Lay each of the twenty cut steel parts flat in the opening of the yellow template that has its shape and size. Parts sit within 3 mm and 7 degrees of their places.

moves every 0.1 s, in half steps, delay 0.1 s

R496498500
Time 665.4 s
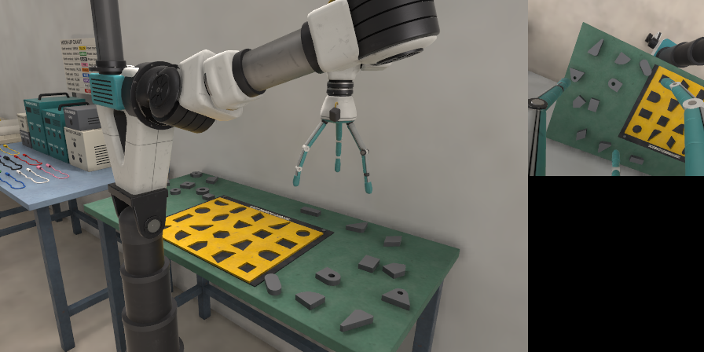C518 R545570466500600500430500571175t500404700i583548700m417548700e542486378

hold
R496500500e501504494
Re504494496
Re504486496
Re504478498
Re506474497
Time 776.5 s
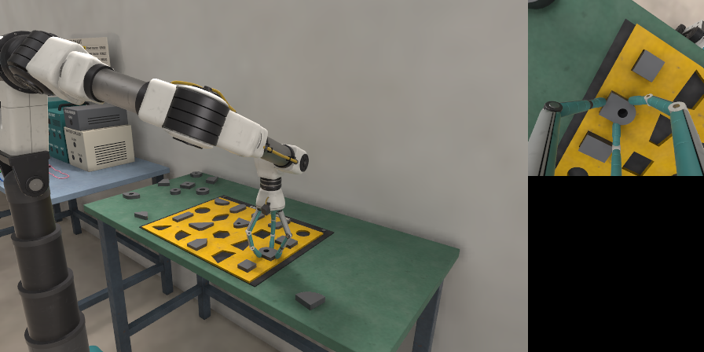C518 R507637492500600500423500563047t500473698i527517699m473517699e470525420

hold
Ri476492493m524491493
R498502500t500502500i488497498m513497498
R498500500t500499500i500500501m500500501
R498494498i501501500m499501500
R496488498t500499500i501501500m499501500
R496478498t500498500i501502500m499502500
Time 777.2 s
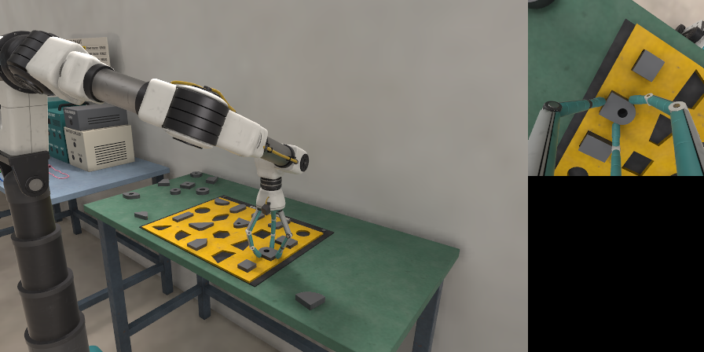C518 R507636492500600500423500563051t500472699i529517699m470517699e470525420

R496466500t500496500i502502500m498502500
R499462492t500489500i508504500m492505500
R506464479t500484501i512506500m488506500
R519470454t500487501m491504500
R534476424500498500500i504502500
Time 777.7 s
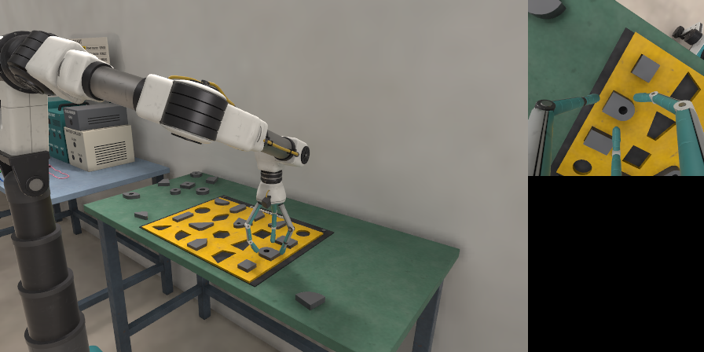C518 R508630489500600500422500563079t500455700i540523699m460524699e470521417

R547484392500496500500t500498500i501500500
R558490367t500499500
R565496352500496500500
R568500346500496500500
R567506354500496498500
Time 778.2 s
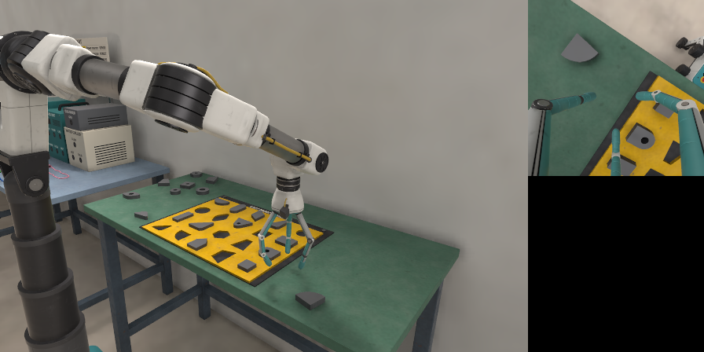C518 R522629460499600500421500561081t500453700i541523699m459524699e466513406

R562512365500496498500
R547516390
R534516420
R519510454500498498500
R508504477
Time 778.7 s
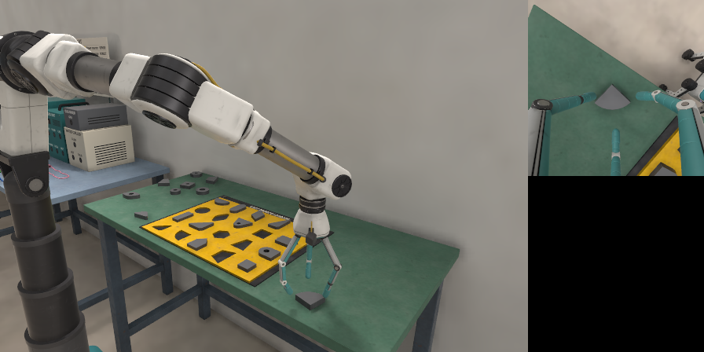C518 R531632442500600500420500560081t500453700i541523699m459524699e464512403

hold
hold
hold
R496500500t500501500m501500500
R496516500t500506500i495497500m505497500
R496534500500498500500t500512500i490494500m510494500
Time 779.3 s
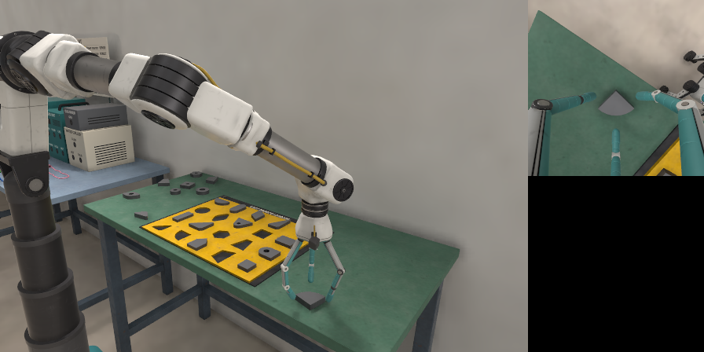C518 R531633441500600500419500559078t500455700i540523699m460523699e464512403

R496532500t500512500i490494500m510494500
Rt500512500i490494500m510494500
Rt500512500i490494500m510494500
Rt500505500i490495500m510494500
Rt500505500i496498500m504498500
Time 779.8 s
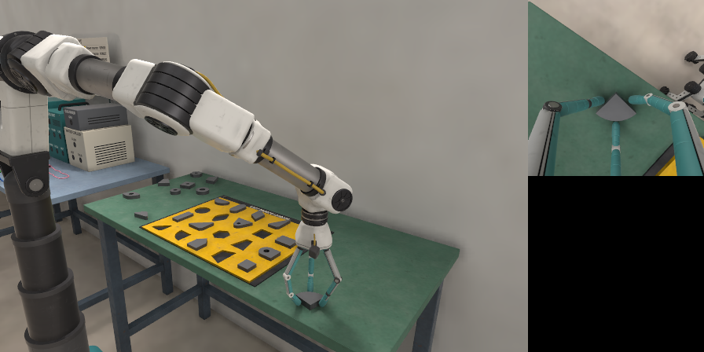C518 R531638441500600500419500558042t500473700i524513699m476514700e465515405

R496496500t500503500
R496484500t500514496i486492495m514492495
R494470501t500523492i473485490m528484489
R487456509500494500500t500526490i469482487m532481486
R474450521500488500500t500522492i470483488m531480487
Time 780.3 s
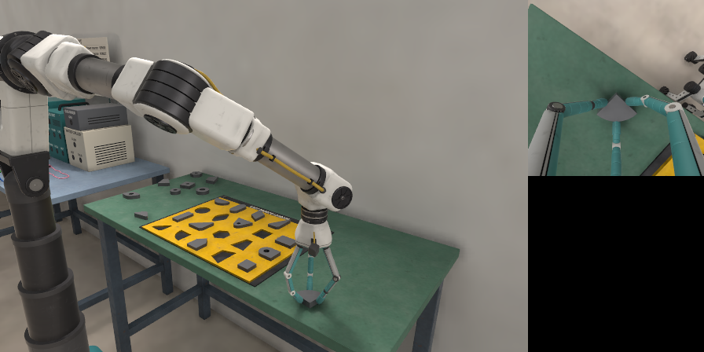C518 R530634441500600500418500557037t500478698i522513699m477515699e464513403

R448452544500474500500t500521493
R424462564500460500500i469483487m532479486
R398474585500448500500t500523493i467482487m533478486
R380484599500440500500
R371492608500434502500
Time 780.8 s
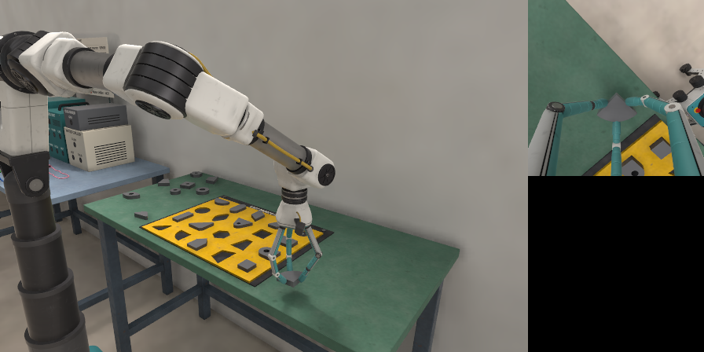C518 R516629454501600500406501533037t500477698i522513699m477514699e462507400

R369494613500432502500i468483487m532480486
R367494613500432502500
R367496613500432502500t500522493i469484488m532480487
R367494611500432502500
R367496611500432500500e523542542
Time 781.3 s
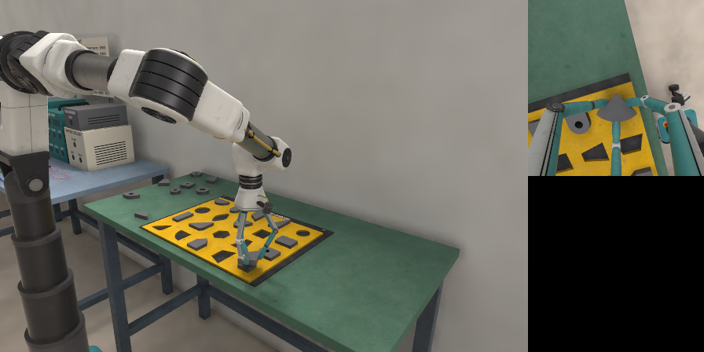C518 R486628479500600500402500480037t500477698i522513699m477514699e464511404

R369494611502432500500e524548552
R369494613502432500500
R369496611500432502500
R367496611500432502500
R367496613500432500500
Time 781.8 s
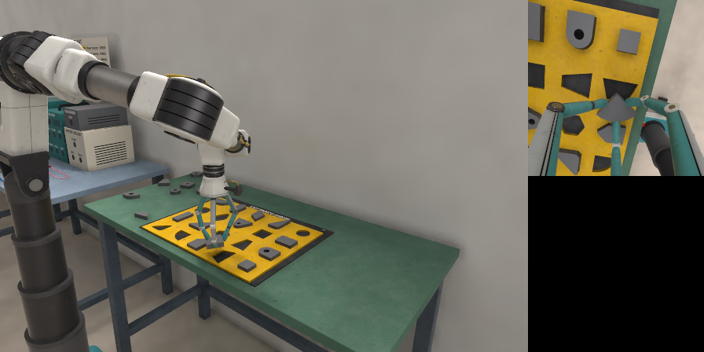C518 R459628502500600500423500436037t500477698i521513699m477514699e470524418

R369496611500434500500
R378498601500438500500e514564611
R393502590500444500500t500521494i469485488m532481487
R417510569500458500500
R443516546502470500500
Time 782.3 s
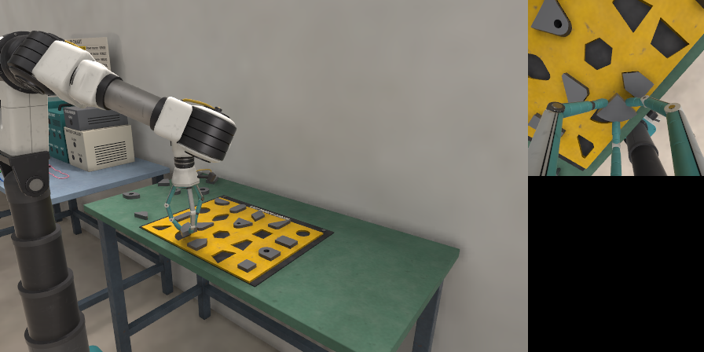C518 R438629520500600500452500412037t500477698i521513699m476514699e472538441

R466522524
R483524510
R492518503
hold
hold
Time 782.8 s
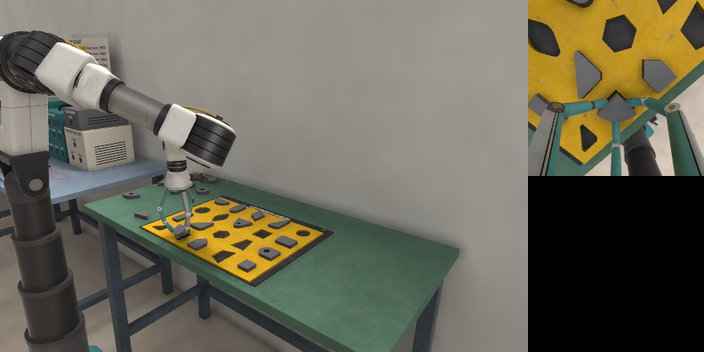C518 R435634523500600500459500409037t500477698i521513699m476514699e471542445

hold
hold
hold
Rt500520494i470486488m532482487
R498498498
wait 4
R498498502
R500500502498498500500i469486488m533482486
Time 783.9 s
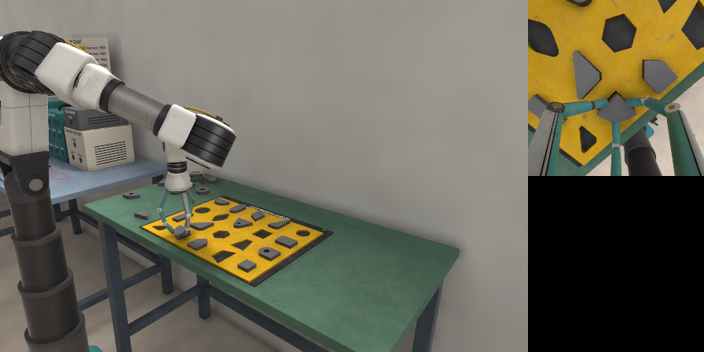C518 R435635523500600500458500409037t500477698i521513699m477514699e471542445

R498504502
R498506502
R498510500
R498510500
R498508500
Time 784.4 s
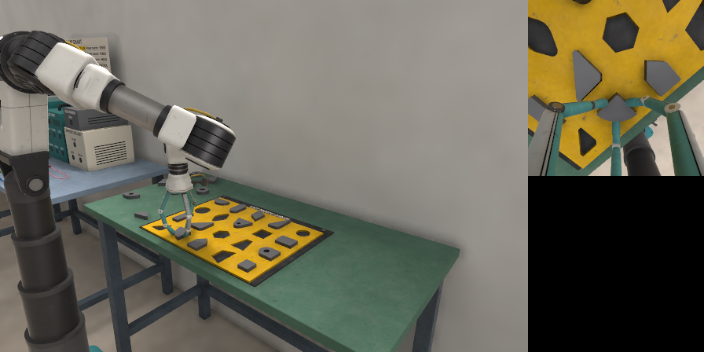C518 R435636524499600500459499409037t500477698i521513699m477514699e471543445

hold
Rt499521494i467486487m534481486
R498496500
hold
Rt499521494i466485487
hold
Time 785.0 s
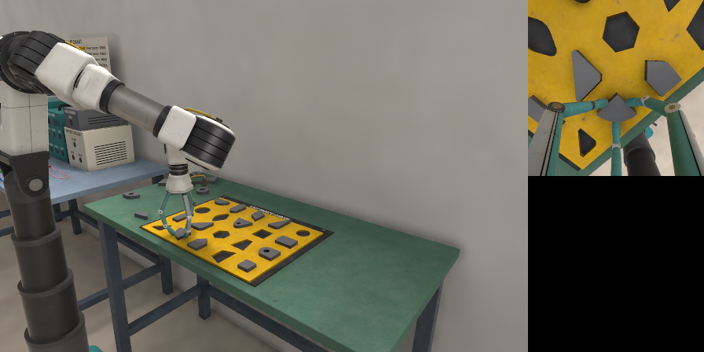C518 R435636524499600500459499409037t500477698i521513699m477514699e471543445

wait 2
Rt500513497i479491493m522488493
R496496500t500502499i496498499m504498499
R496488500t500499500i501500500m499500500
R496480500t500499500i501501500m499501500
R496468500t500499500i501501500m499501500
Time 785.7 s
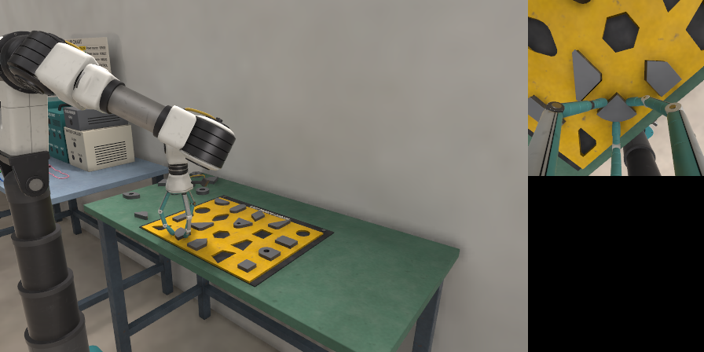C518 R435635524499600500459500409041t500476699i523514699m474515699e471543445

R496464500t500498500i501501500m499501500
R487468507500494498500t500491500i506503500m494503500
R472474521500484500500t500486500i511506500m489506500
R445480546500468500500t500487500i510505500m491504500
R419484569500452500500i507503500m495502500
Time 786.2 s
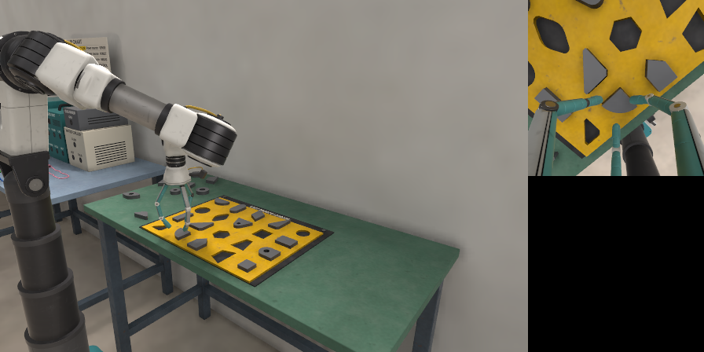C518 R430629528500600500470500405067t500460699i534520699m465520699e471542449

R391490592500438500500t500497501
R375494608500426498500
R366500617500420498500
R364504617500418500500
R371510608500424500500
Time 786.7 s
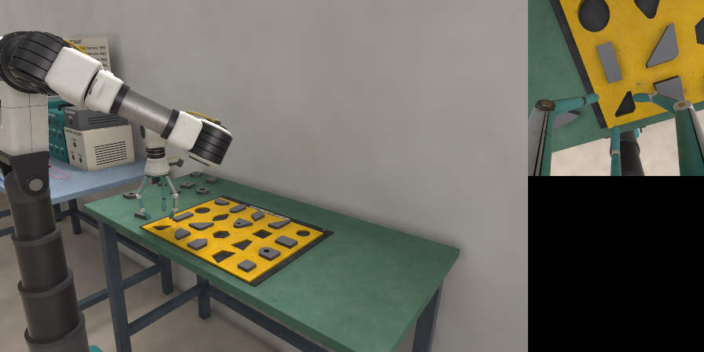C518 R404629551500600499522499403069t500459700i535520699m464520699e464551481

R386514597502432500500
R413516572502448500500
R439516549502464500500
R467510528
hold
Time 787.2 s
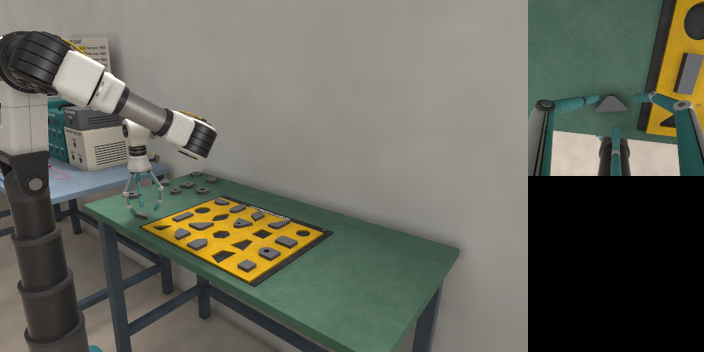C518 R390632563500600499550499413069t500459700i536520699m464520699e453553501

hold
hold
hold
R496520500500498500500t500506500i495498500m505497500
R496536500t500511500i491495500m510495500
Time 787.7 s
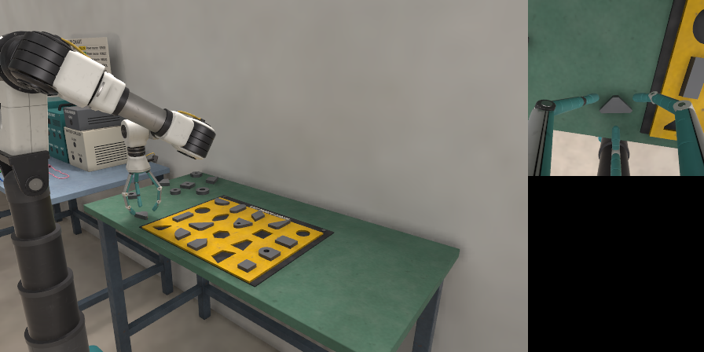C518 R390633563500600500551500414067t500460700i535520699m465520699e452553501

R496536500500498500500t500512500i490494500m510494500
Rt500513500i490494500m510494500
Rt500513500i490494500m510494500
Rt500506500i491495500m509495500
Rt500504500i496498500m504498500
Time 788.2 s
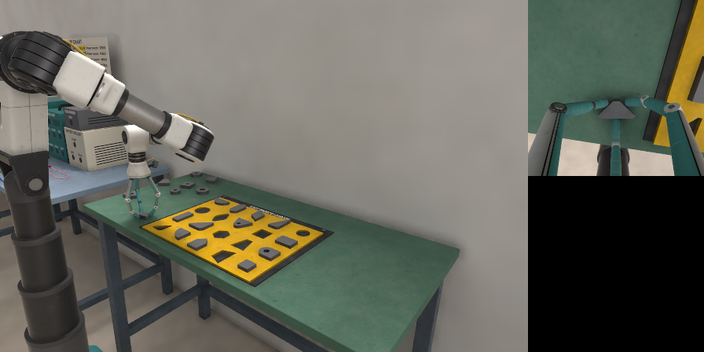C518 R389638564500600500552500414031t500479700i519511700m481511700e451555501

R498496498t500505499i496498499m505497499
R498484500t500515495i485491494m516491494
R498470498t500523491i474485489m527484488
R500458498500508500500i474485489m527484488
R503454494500518500500t500519493
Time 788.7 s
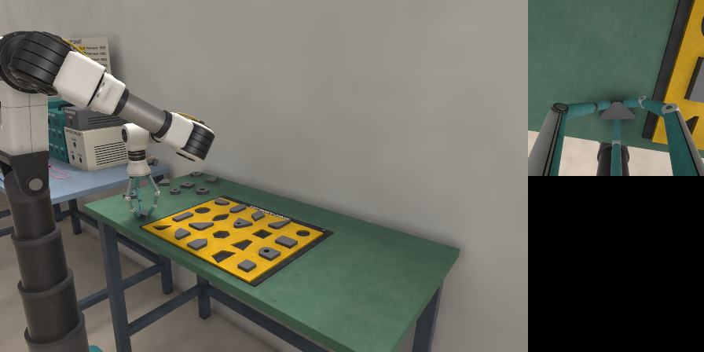C518 R390635563500600500551500414026t500483698i518511699m482512700e452554501

R509458487500536500500t500519493i473484488m528481487
R516466478500554500500t500520493i472484488m529480486
R523478471500574500500t500521493i471484488m530480486
R526488465500588500500
R528494463498594500500
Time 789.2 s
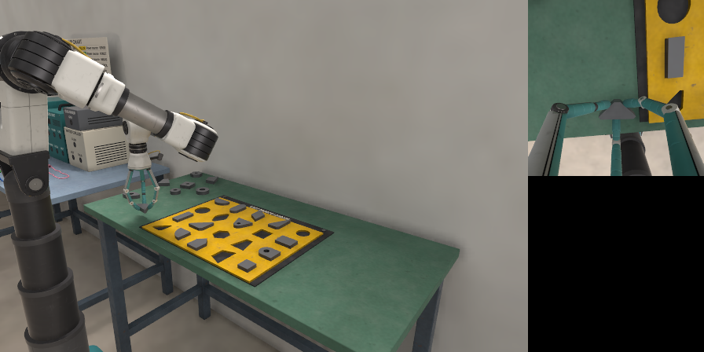C518 R393629559500600501513501401026t500483698i517510699m482511699e455555495

R528496463498598500500
R530498463500598498500
R530498463500598498500i471485488m529481487
R530496463500598500500
R530498463500598500500
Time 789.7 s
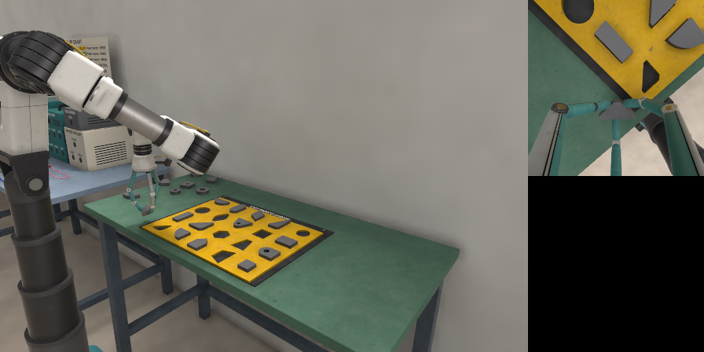C518 R400629551500600500446500416026t500483698i517511699m482511700e457559483

R528498463500598500500
R528498463498598498500
R528496463498598498500
R530496463498598500500
R530498463500598500500t500520493i472485488m530482486
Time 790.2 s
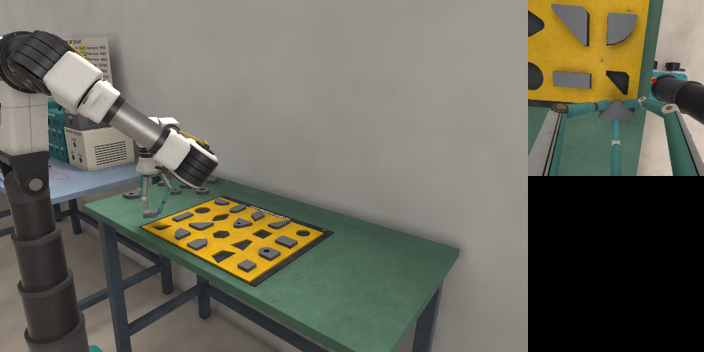C518 R408628543500600500403500478026t500483698i517511699m481511700e457564471

R530498463500598498500
R527500467500590498500e500508446
R523504471500580498500
R518512478500562500500i471485487m531481485
R510520483500542500500
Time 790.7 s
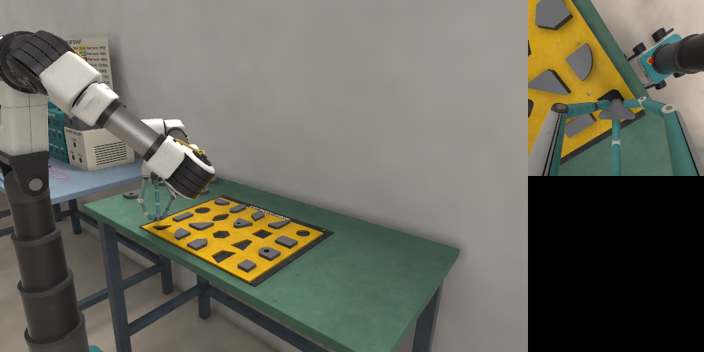C518 R413630537500600500405500531026t500483698i517511699m482511699e456566460

R505524491500524500500
R500526496
hold
R498508500
hold
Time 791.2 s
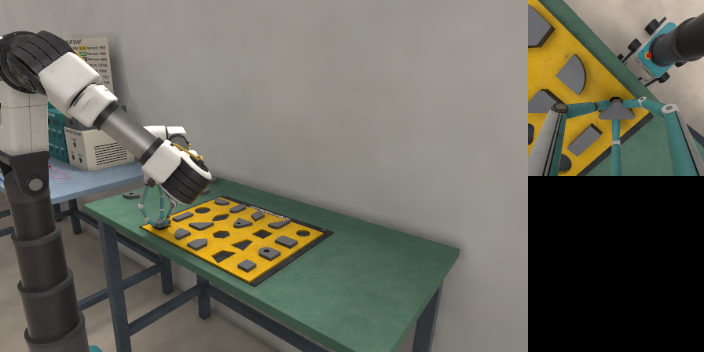C518 R414634536500600500409500541026t500483698i517511698m481511699e455568458

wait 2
R496498498
R498500498t500521493i470485487m532482485
R500502496
R500506498
R500508498
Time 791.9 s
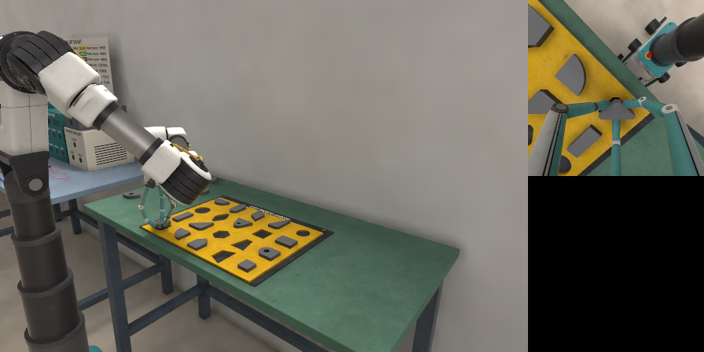C518 R414635536500600500409500541026t500483698i517511698m482511699e455568457

R498510498
R498512498t500520494i471485488
hold
R498506498
R498498500500500500500
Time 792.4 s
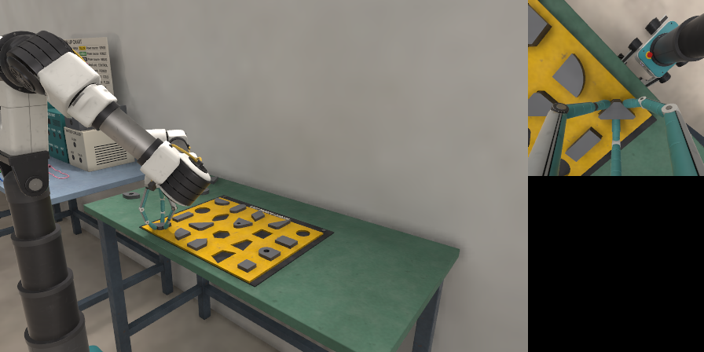C518 R414637536500600500409500541026t500482699i517510699m482511699e455568457

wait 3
Ri470486487
hold
Rt500516495i477489491m524486490
R498498498t500505499i492496498m508495498
R498496498t500499500i501500500m499500500
R498488498t500499500i501501500m499501500
R498476500t500498500i501501500m499501500
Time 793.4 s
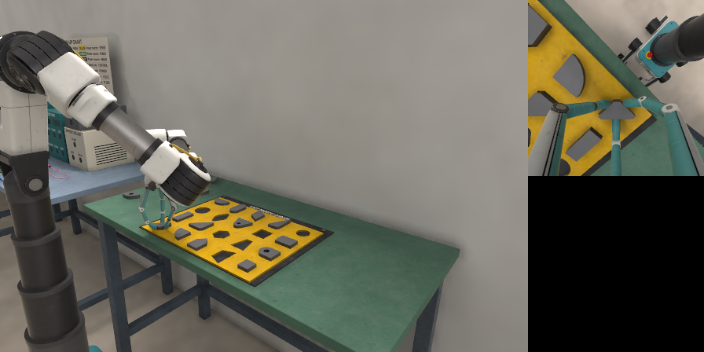C518 R414636536500600500409500541030t500481699i519511699m480512699e455568456

R496442500t500498500i501501500m499501500
R496416500t500493500i505503500m496502500
R496426500t500488500i510505500m490505500
R498456500t500484500i514508500m486507500
Rt500487500m490506500
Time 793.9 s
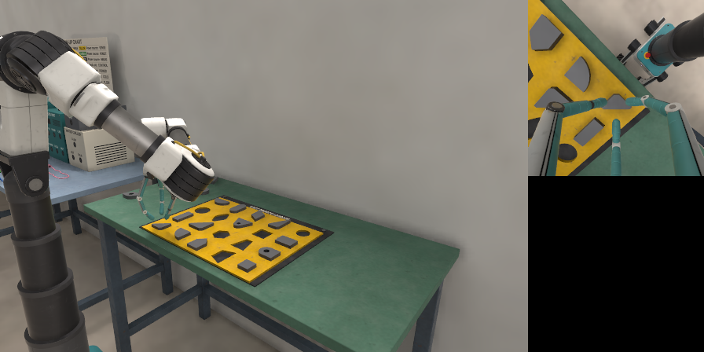C518 R414625536500600501409500541048t500470699i527516699m473516699e457565459

Rm495503500
hold
hold
B502502504
B506506516
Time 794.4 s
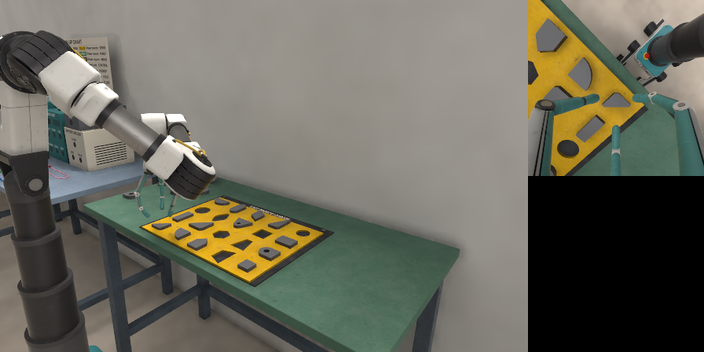C518 R414624536500600500409500541067t500460699i535520699m466520699e457565460

B512512533
B517518548
B521523559
B524525564
B524525564
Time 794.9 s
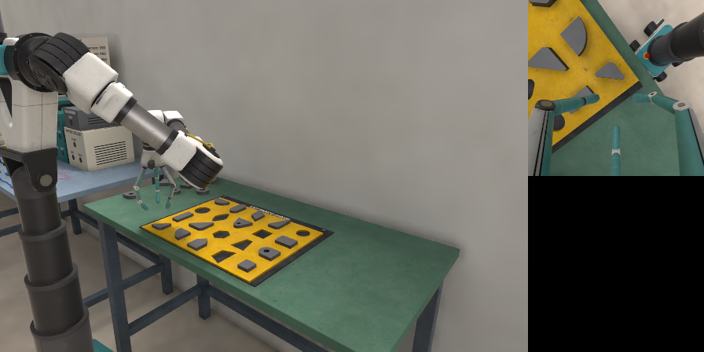C518 R401624563500600500403500523067t500460699i535520699m466520699e457566497

B521522559
B517517548
B512511533
B506505516
hold
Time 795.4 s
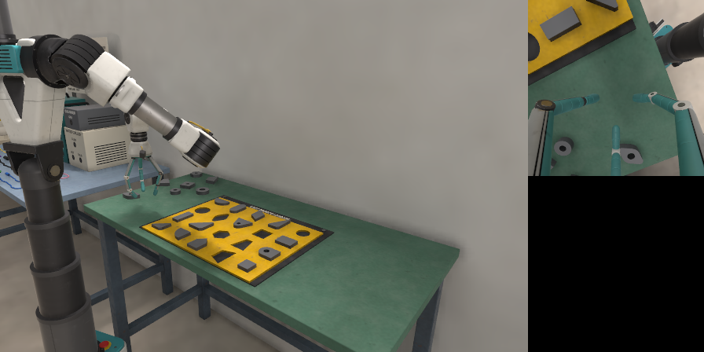C518 R385624583500600500400500508067t500460699i535520699m466520699e452565524

hold
hold
hold
hold
hold
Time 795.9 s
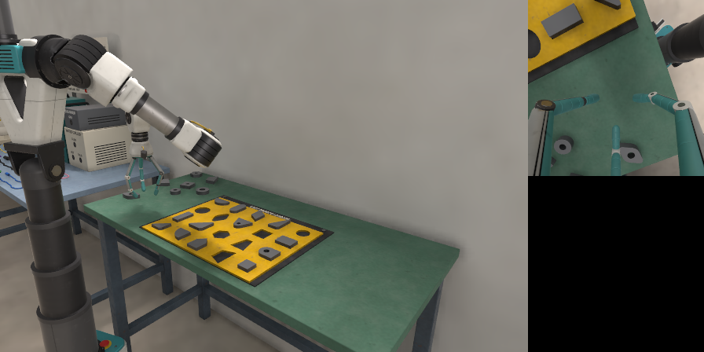C518 R387624582499600500400499508067t500460699i535520699m466520699e453565524

hold
hold
hold
R489504509500496500500t500498500i502501500m498501500
R478510522500492500500t500493500i507504500m493504500
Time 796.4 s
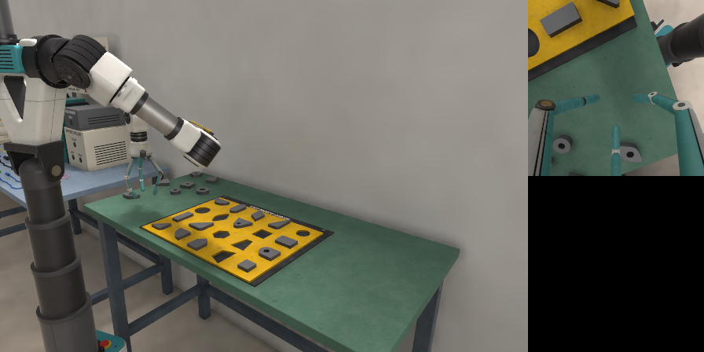C518 R386624582500600500400500507068t500459699i535520699m465520699e452565525

R459518549500482500500t500488500i511506500m488507500
R439524573500472500500t500490500
R420528599500464498500m495503500
R409528612502458498500
R408524614502458500500
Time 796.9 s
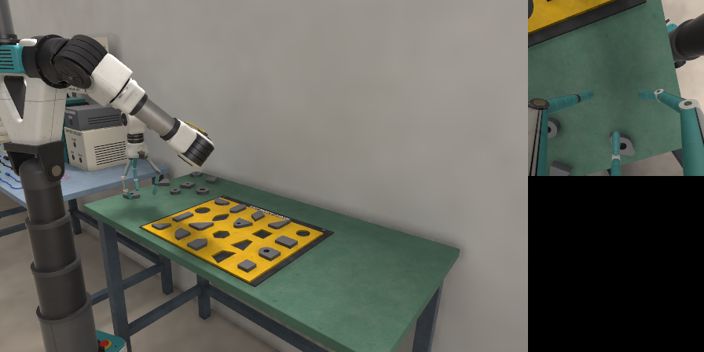C518 R376629595500600499400500491092t500447699i545526699m454527699e440568541

R416520601502462500500
R436514577502470500500
R455508553502480500500
R475504529502488500500
hold
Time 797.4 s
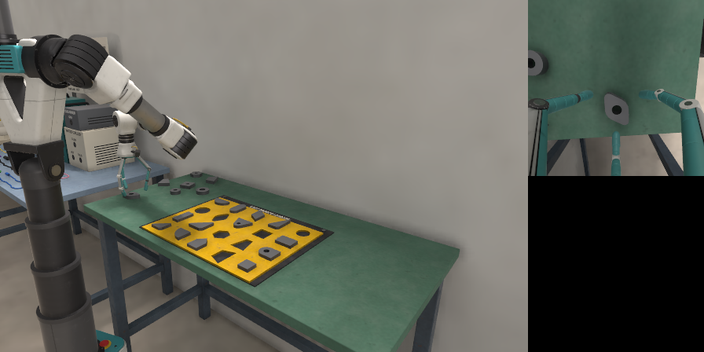C518 R362633613500600499405500469093t500447699i546526699m454527699e427567555

hold
hold
hold
R498518498t500506500i495497500m505497500
R498536498500498502500t500512500i490494500m510494500
R498534498t500512500i489494500m510494500
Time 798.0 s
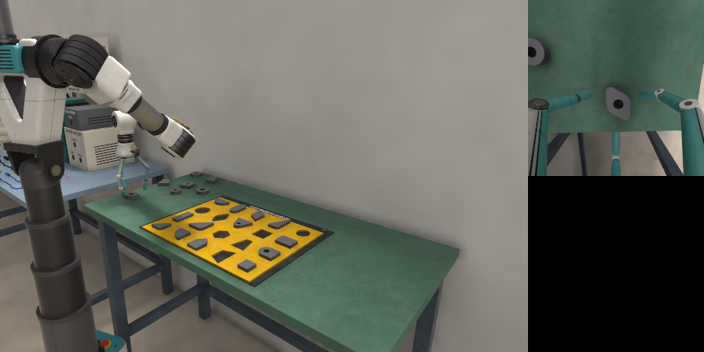C518 R361634614500600500406500467086t500451699i543525699m457525699e427567554

R498520500t500512500i490494500m510494500
Rt500512500i490494500m510494500
Rt500512500i490494500m510494500
Rt500501500i499499500m502499500
Rt500503499i493496499m506497499
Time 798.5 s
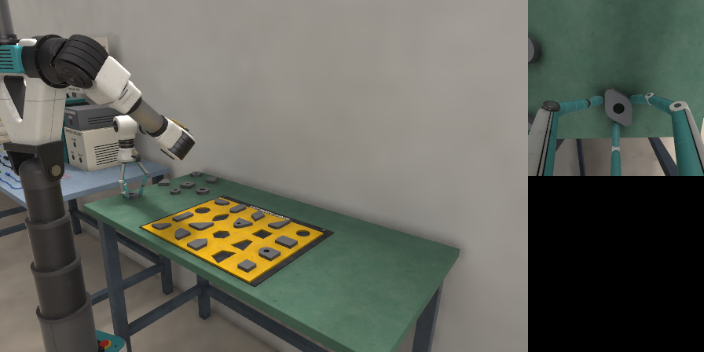C518 R361638614499600500406499466049t500470699i528516699m473515699e427568553

Rt500511496i483490495m515491495
R498496498t500520494i473484491m525485491
R498484498m523487492
R500468496500498498500i474484491m522491493
R509456493500496498500
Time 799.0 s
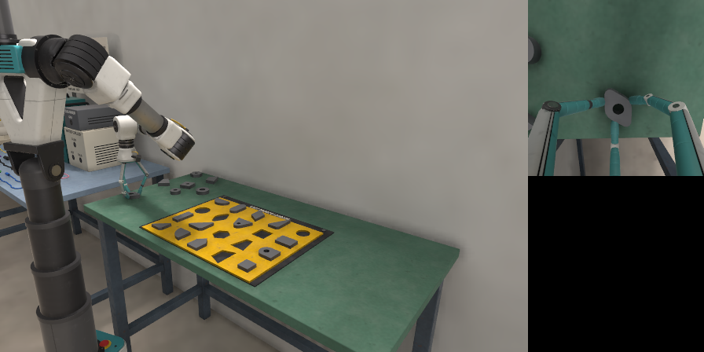C518 R361636614500600500406500466044t500473697i527516699m476511698e427568554

R525452485500490500500m522493493
R555456468500482500500m523493493
R583464451500474500500
R612476436500466500500
R631486424500460500500
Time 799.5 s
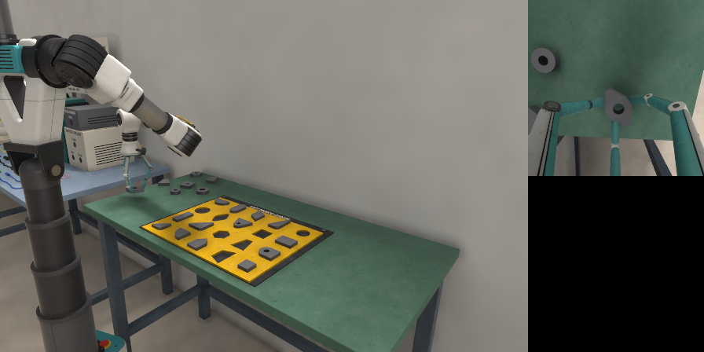C518 R374629608500600500411500454044t500473697i528516699m476512698e440563547

R642494418500456500500
R646496414500454500500t500515496i473483490m523494493
R648496416498454500500
R648496416498454498500i474483491m523494493
R646496416500454498500
